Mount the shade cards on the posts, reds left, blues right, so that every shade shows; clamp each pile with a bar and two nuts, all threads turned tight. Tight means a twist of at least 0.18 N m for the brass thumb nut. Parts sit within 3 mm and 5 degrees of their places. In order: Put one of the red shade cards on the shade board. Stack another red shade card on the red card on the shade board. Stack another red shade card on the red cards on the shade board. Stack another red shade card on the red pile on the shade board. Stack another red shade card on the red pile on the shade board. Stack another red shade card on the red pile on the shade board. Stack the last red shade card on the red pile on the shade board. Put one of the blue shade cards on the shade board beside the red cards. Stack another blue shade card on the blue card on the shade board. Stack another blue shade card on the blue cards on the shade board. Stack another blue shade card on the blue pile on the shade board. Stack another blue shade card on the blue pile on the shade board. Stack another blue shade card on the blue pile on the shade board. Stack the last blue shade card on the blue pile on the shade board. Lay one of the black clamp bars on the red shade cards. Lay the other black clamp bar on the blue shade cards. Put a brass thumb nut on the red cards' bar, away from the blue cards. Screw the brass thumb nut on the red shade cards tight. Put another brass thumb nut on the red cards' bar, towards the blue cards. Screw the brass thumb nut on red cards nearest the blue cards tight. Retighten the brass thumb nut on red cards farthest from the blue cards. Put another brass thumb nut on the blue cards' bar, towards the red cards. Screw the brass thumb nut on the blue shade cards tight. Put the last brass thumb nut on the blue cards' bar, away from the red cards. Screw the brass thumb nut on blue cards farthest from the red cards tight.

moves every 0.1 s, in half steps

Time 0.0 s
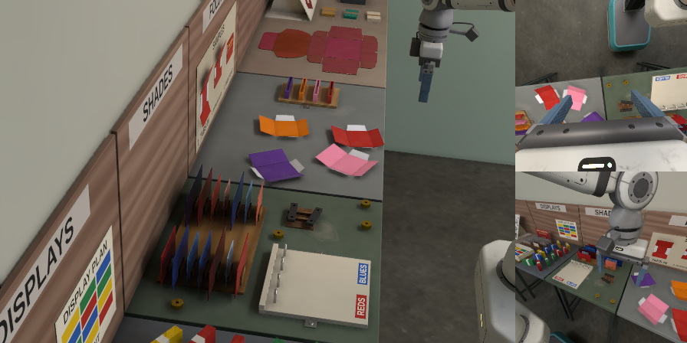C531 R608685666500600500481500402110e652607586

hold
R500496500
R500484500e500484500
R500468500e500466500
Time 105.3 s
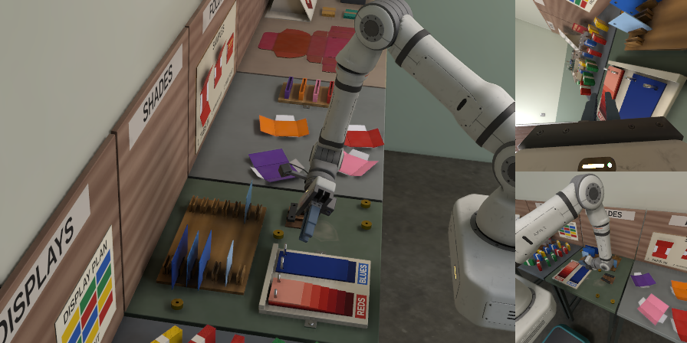C531 R536742591478537410468585543014e572631627

R416490508522476522500
R414492508522476522500
R415492509522476522500
R416492508523478523500
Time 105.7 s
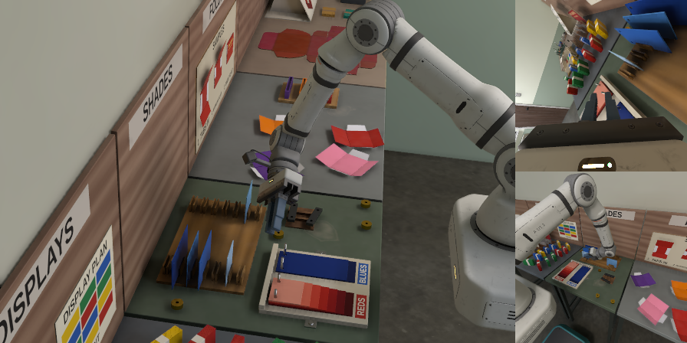C531 R518740593488549414447570548014e566631619

R416492508523478523500
R419494509522476522500
R420496511522476522500
R422496510522476522500
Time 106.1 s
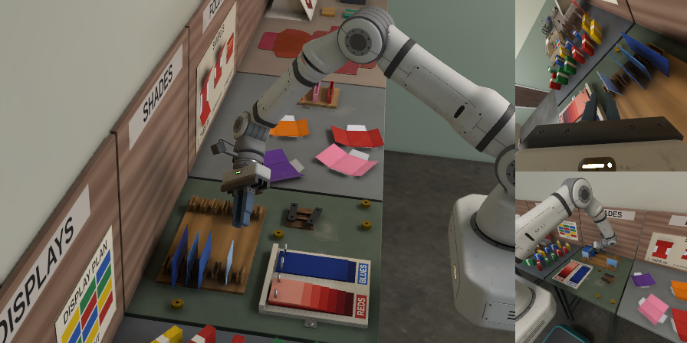C531 R503739594493560420431555548014e561634613

R426496509523476523500
R432498508525476522500
R438500509525478522500
R444502508522476522500
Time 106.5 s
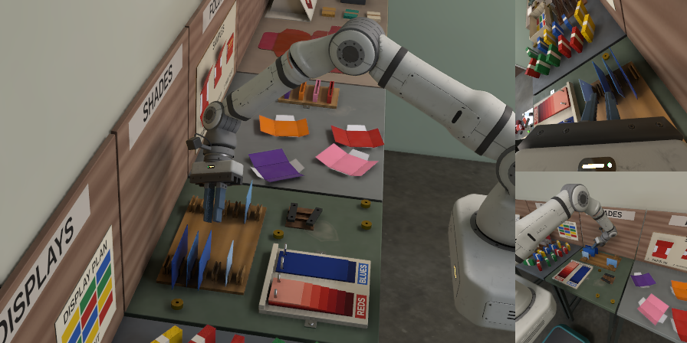C531 R486738596495574433414532540014e557638608

R449502508522476522500
R457502507522476522500
R466506506522476522500
R474510507522478522500
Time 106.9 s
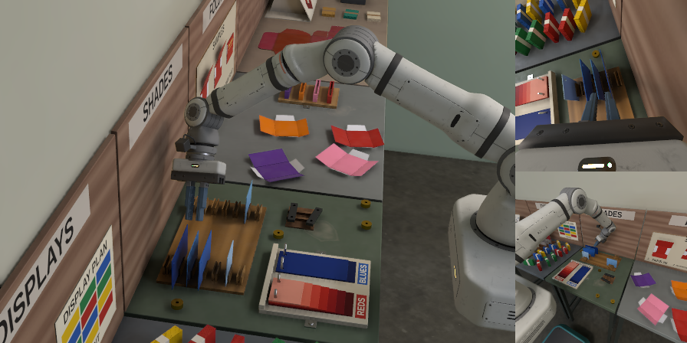C531 R477739598494583444405512527014e554641604

R480516505520480518500
R489530504515486514500
R495542503508492509500
R498540501
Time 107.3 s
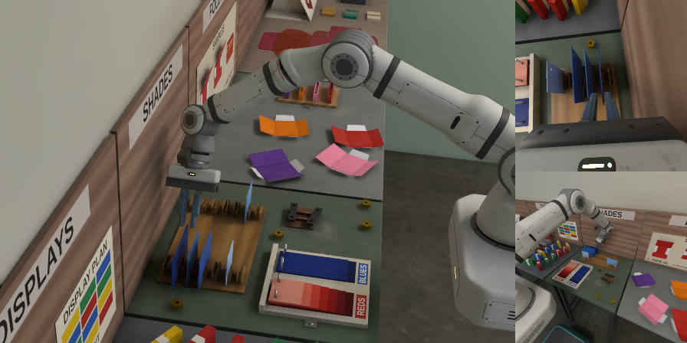C531 R474745599491588453401499517014e553642602

R498528501501498502500
R500514500
hold
hold
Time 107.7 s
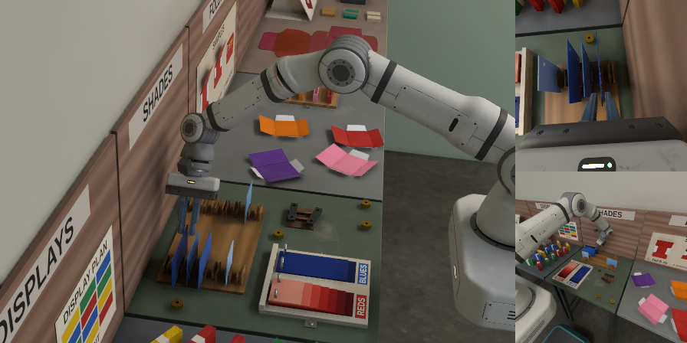C531 R473749599491588453401498516014e552645602

R502520499
R500536500500500500486
R500530500
hold
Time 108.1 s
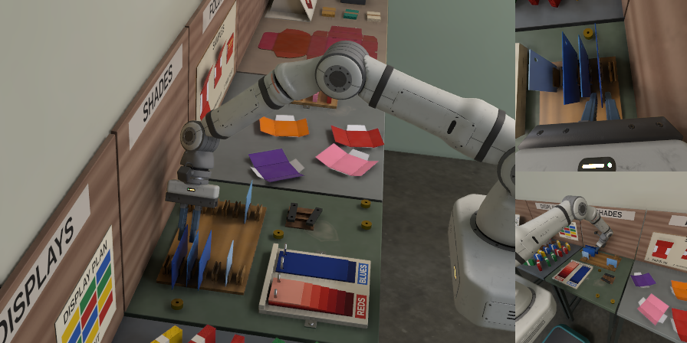C531 R473754599491588453401498516014e551648603

hold
hold
hold
R500498500
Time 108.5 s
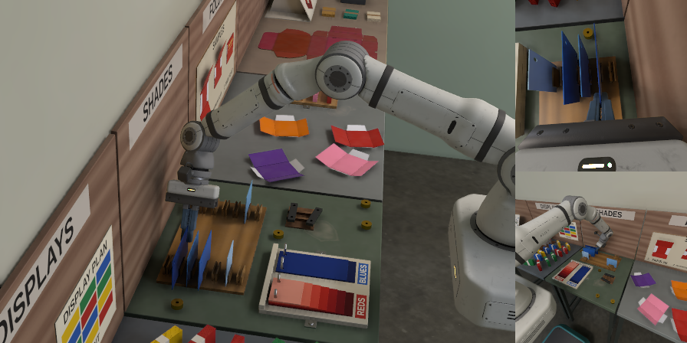C531 R473754599491588453401498516002e551648603

R502484499
R500466500
R503436501
R504416500499502498500
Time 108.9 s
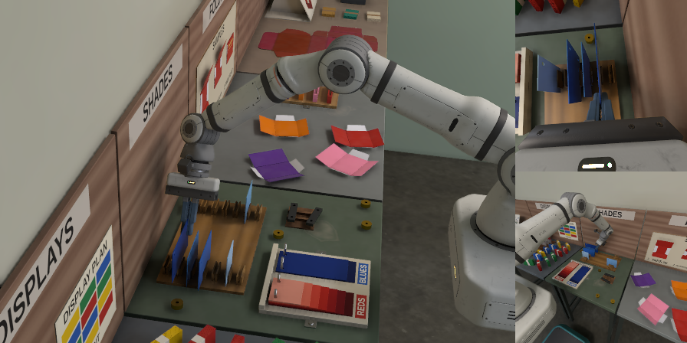C531 R473747599490588453401498516002e552643602

R509412499494506494500
R517424497489512490500
R525442494484518484500
R532454495480522482500
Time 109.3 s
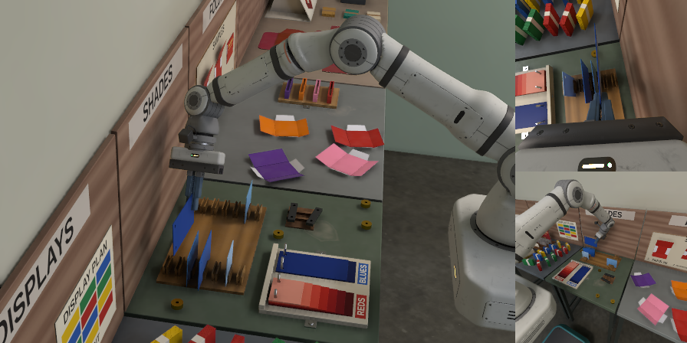C531 R477731598492585448403506524002e557633602

R538466493477524481500
R544472492476524479500
R550478491476522479500
R554482493477524481500
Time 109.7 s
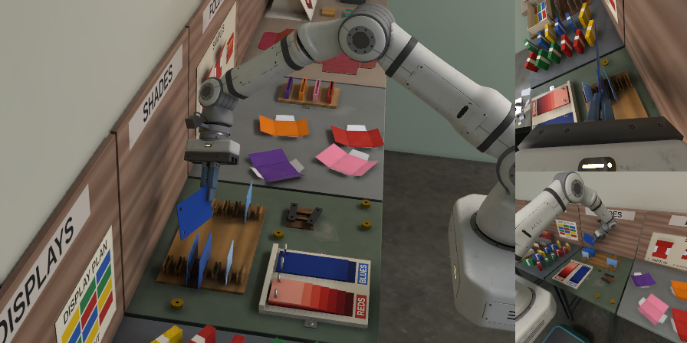C531 R486725597494576436411525538002e561628605

R559490493477524481500
R561494493477524481500
R563498492478522478500
R566502493478524478500
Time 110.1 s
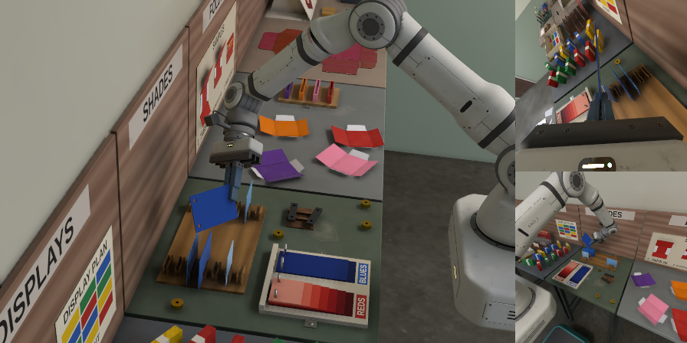C531 R499723595491566425424544547002e566623609

R568506492477524481500
R570508493477524481500
R570512493479522480500
R570516493479522480500
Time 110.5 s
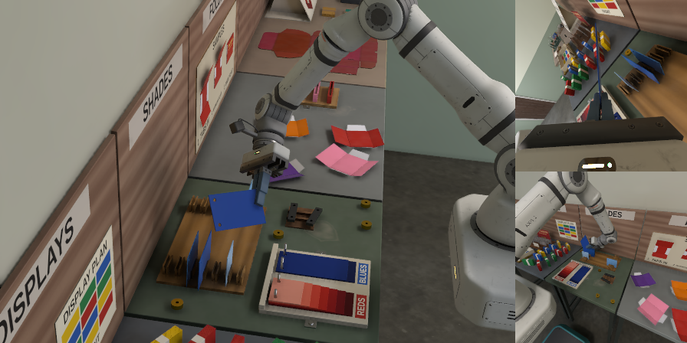C531 R513725594486554417440562551002e571620614

R569518494477524481500
R569520494476524479500
R569522494478522478500
R566522493479522480500
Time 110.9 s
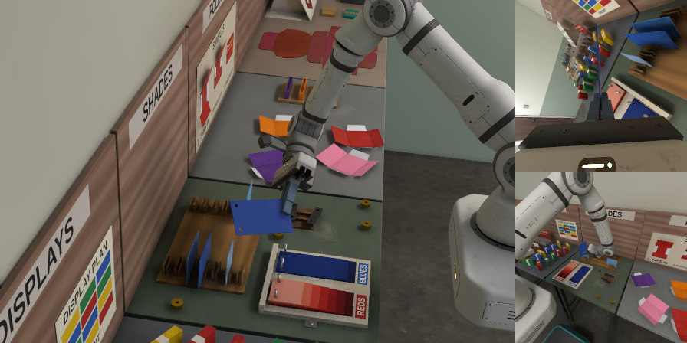C531 R528729592478542412459578548002e574621620

R562522495477524481500
R561524496477524481500
R556524497479522480500
R554524496479522480500
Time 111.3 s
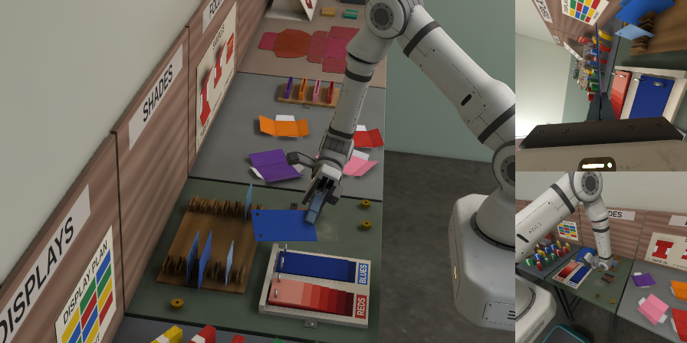C531 R541735592467531411479589539002e577626629

R549524496479524480500
R543522498477524481500
R536520497477524481500
R531520498479524480500
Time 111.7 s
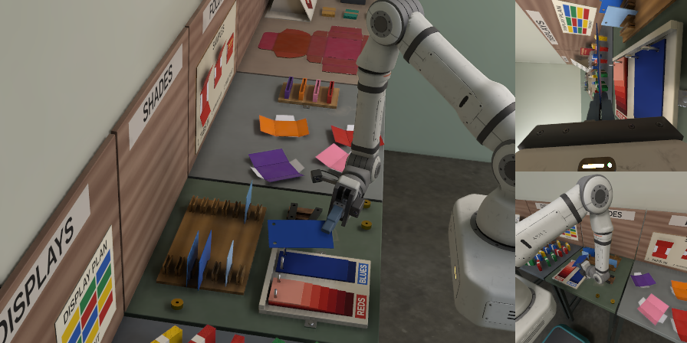C531 R550739591455522413498597526002e580634638

R526518501479522480500
R519516500477522481500
R512516500480520482500
R508516502484518484500
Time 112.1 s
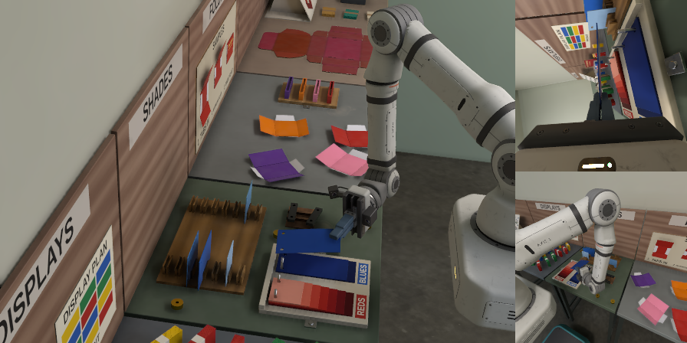C531 R554743591444516418515598509002e582641644

R505516501489512490500
R504512500495506496500
R500506500
hold
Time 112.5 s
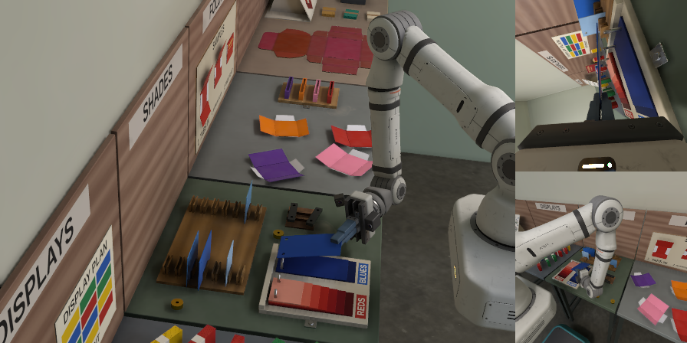C531 R555746591440514421520598503002e583645647

hold
R500504500
R500510500
R500514500
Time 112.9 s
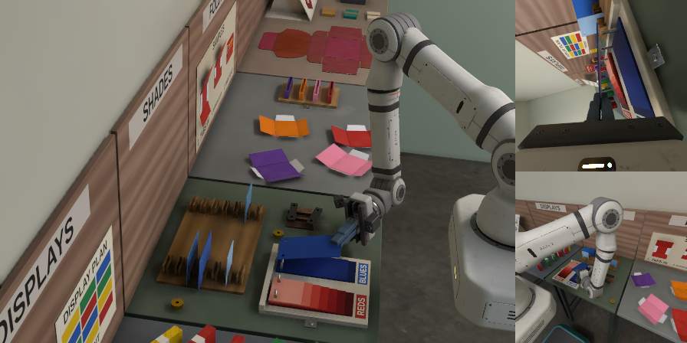C531 R555747591440514421520598503002e583646647

R500512500
R500512500
R500512500
R500508500
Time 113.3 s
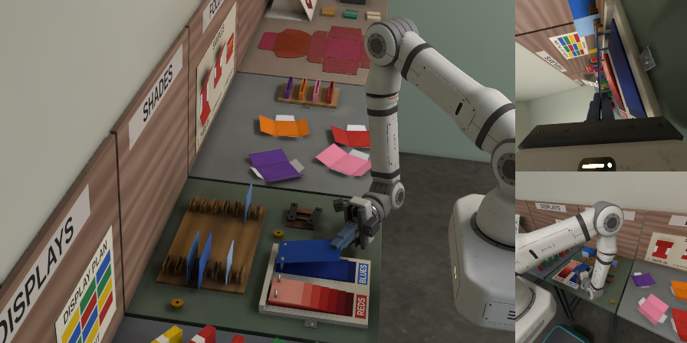C531 R555750591440514421520598503002e582649648

hold
hold
R500500500500500500511
hold
hold
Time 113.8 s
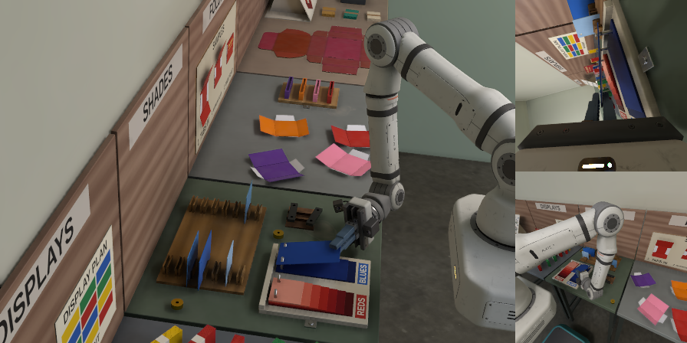C531 R555750591440514421520598503006e582649648

hold
R503500501500500500540
R504500500500500500540
R509500499500500500540
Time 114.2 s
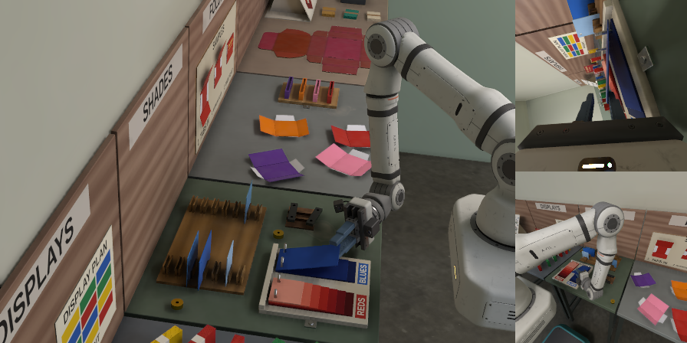C531 R555750591440514421520598503026e582650648

R515498498500500500533
R520498498
R521500497
R523500496
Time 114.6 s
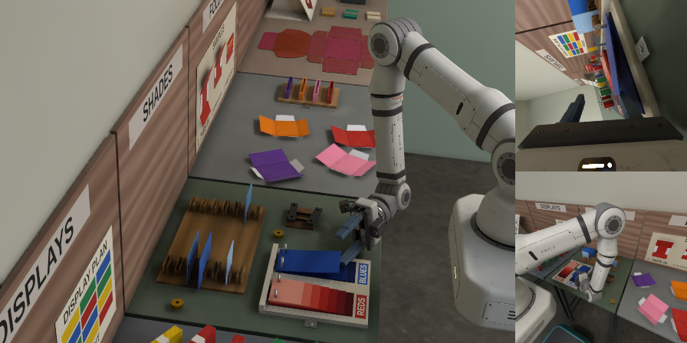C531 R559750591440515421520598503063e584650650

R523498496500498500500
R520498495501496502460
R508496498507492508460
R495492499514486512460
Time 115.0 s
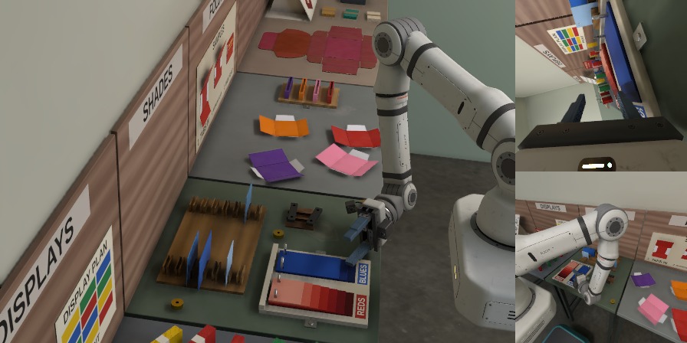C531 R563750590442515420517598505055e587650651

R480490498519482516460
R473490498521478520468
R465488500522476522500
R459486501522476522500
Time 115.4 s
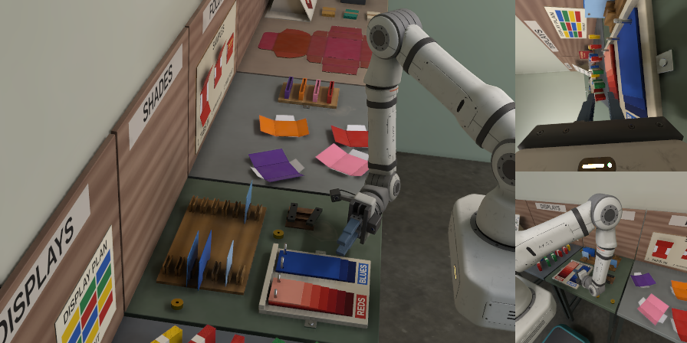C531 R557747590452520414502598522019e581643644

R453486500522476522500
R449486500521476520500
R444488501522476522500
R442488500522476522500
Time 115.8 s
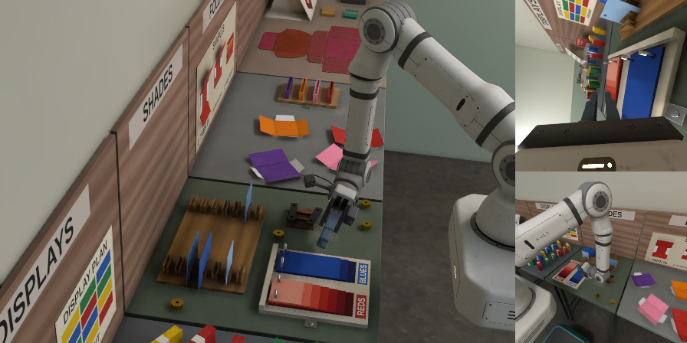C531 R546744590465528411481591536014e575636635

R438488502522478522500
R437488503522478522500
R435488504522476522500
R432488503522476522500
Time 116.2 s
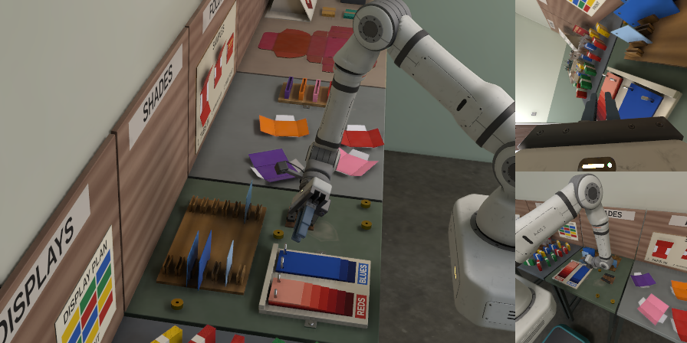C531 R533742590475538411461580545014e571631625

R432490503522478522500
R432490503522478522500
R430490505522476522500
R433492505522476522500
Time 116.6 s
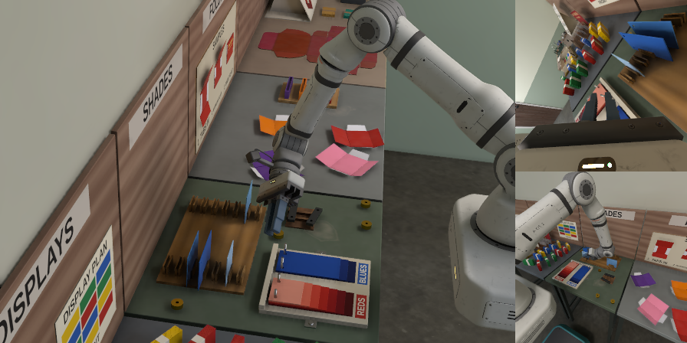C531 R520740591483548414443566549014e567629618

R436494506522476522500
R438494505522478522500
R439494504522478522500
R442496505522478522500
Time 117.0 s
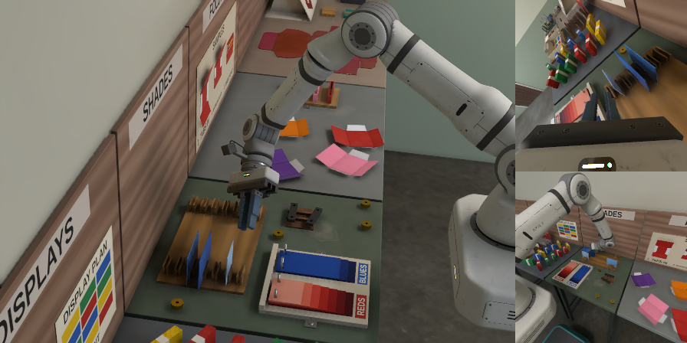C531 R505738592489561422424546546014e563630612

R445498505522476522500
R450500507522476522500
R456500505522476522500
R461502505522478522500
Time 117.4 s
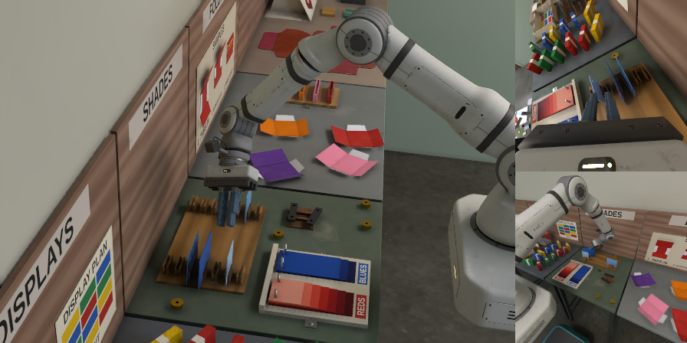C531 R494738593492572431411526537014e560632607

R468504505524478521500
R473506505524476521500
R479508503521478520500
R486516504518480517500
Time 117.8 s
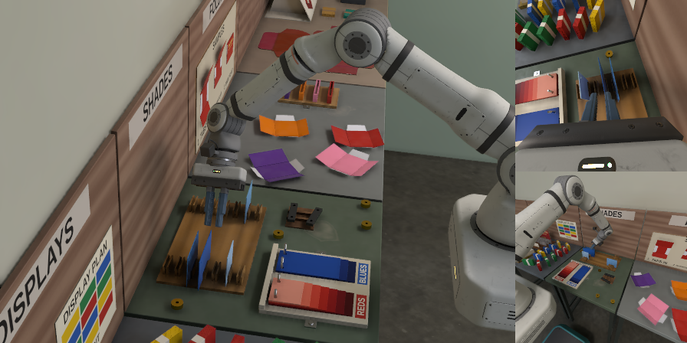C531 R488740594491581442403506524014e559631603

R492530502513486513500
R495544503510492508500
R498540501
R500528500
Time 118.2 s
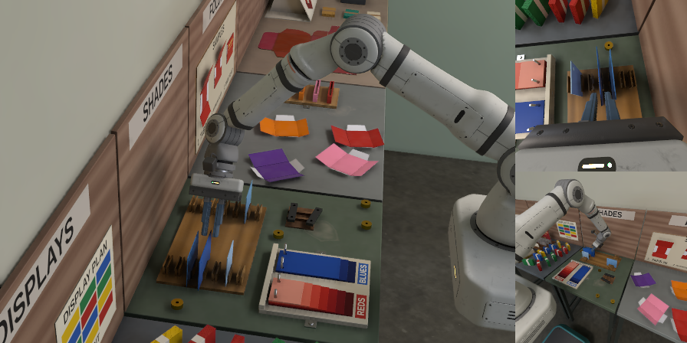C531 R486747594490585448401499517014e557634603

R500514500
hold
hold
hold
hold
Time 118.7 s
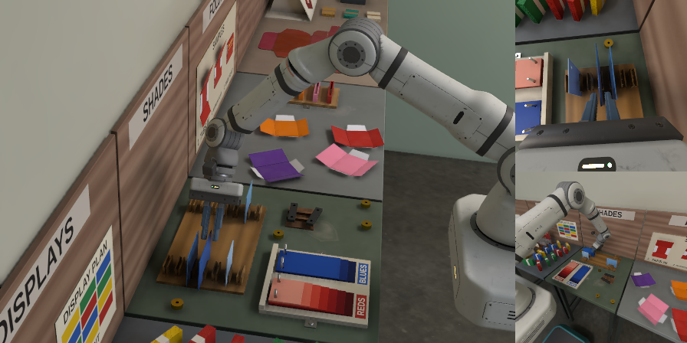C531 R486749594490585448401499517014e556636603

R503518501
R505534501500500500486
R504530500
hold
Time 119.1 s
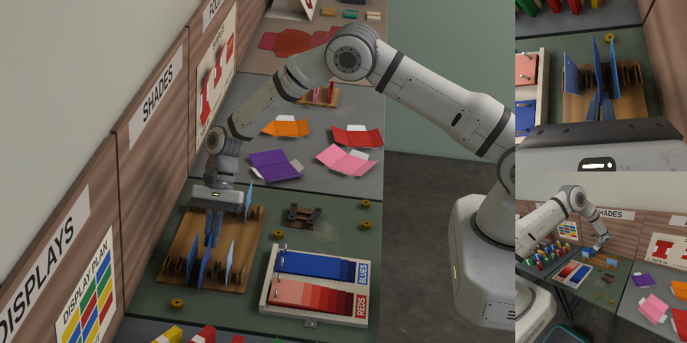C531 R487754595490585448401498517002e555638603

hold
hold
hold
R504498500499498498500
R504484500
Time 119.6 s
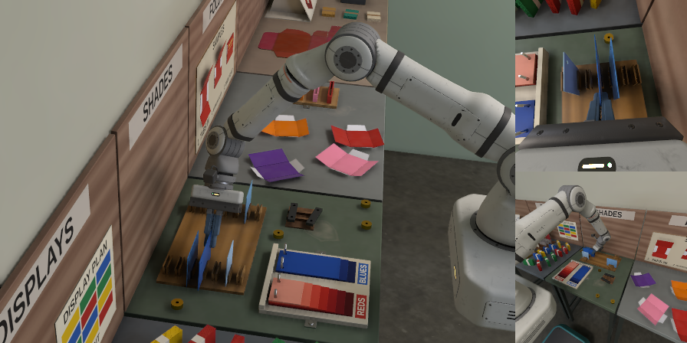C531 R486754595489585448402498517002e555638603

R504464500
R506434499497500499500
R506416499496504498500
R511426498490510492500
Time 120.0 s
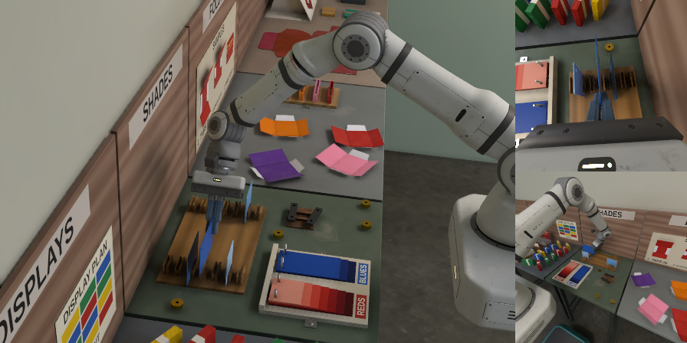C531 R487742595489584447402499518002e559631602

R519448496485514486500
R524468497480520482500
R528478497477524481500
R535484496476526479500
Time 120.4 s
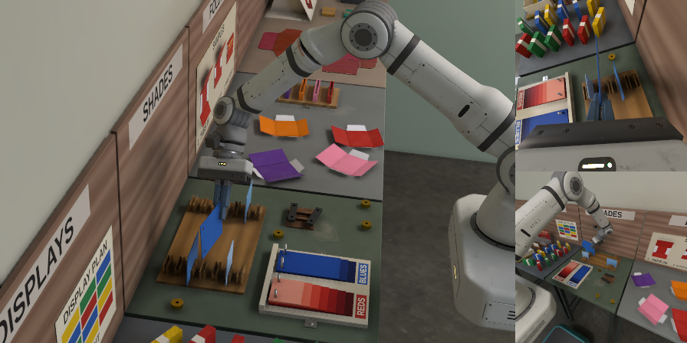C531 R492734594491577437406514531002e562627605

R541486494476524479500
R545490494476524479500
R546492495476526479500
R549494496478526478500
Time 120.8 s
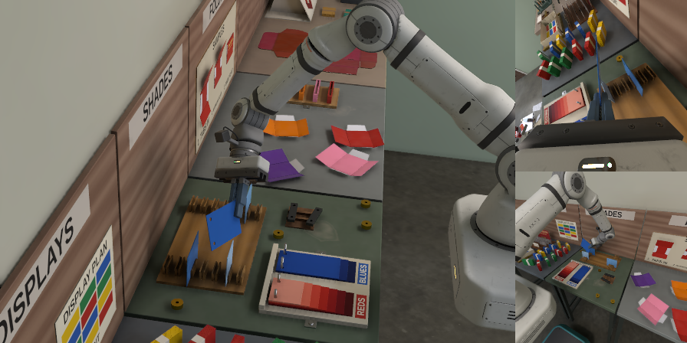C531 R501732593489567426417534543002e565625609

R554494496478524478500
R555498495476524479500
R556500497476524479500
R557502498476524479500
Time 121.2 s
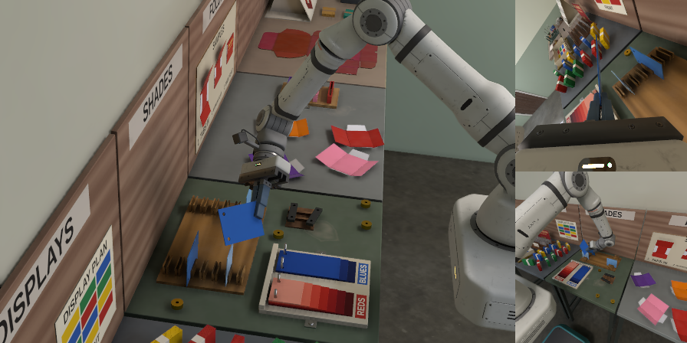C531 R513731592484555418432554550002e569623614

R557502498476524479500
R556506497476524479500
R556508497478524478500
R556508497478526478500
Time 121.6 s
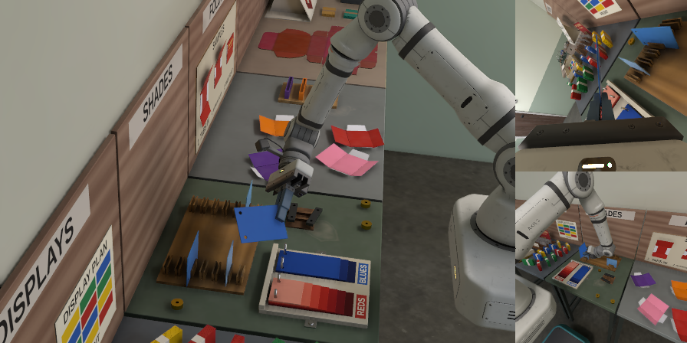C531 R525733591476543413451572549002e572623620

R556508499476526479500
R553512499477524481500
R551514500477524481500
R548514499476524479500
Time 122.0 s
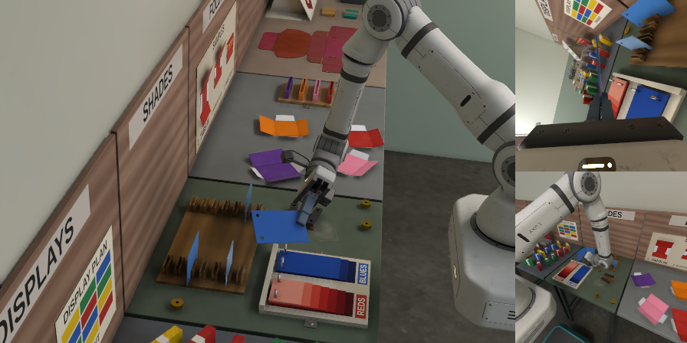C531 R536735591465533412471585543002e576626627

R545514501476524479500
R539516500478524478500
R537518499478524478500
R531518500476524479500
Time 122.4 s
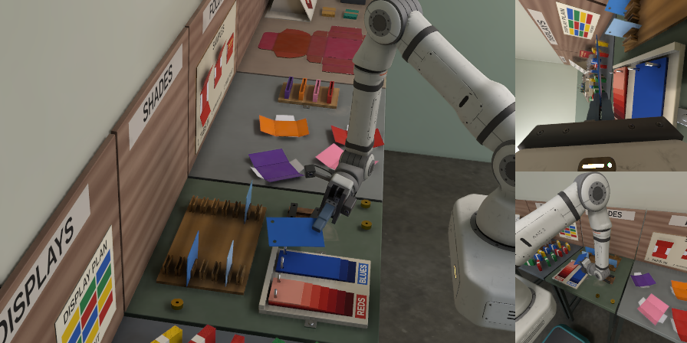C531 R545738591454524415492595531002e578632635

R527518502476526479500
R522520501478526478500
R515520502479524480500
R511522503480522482500
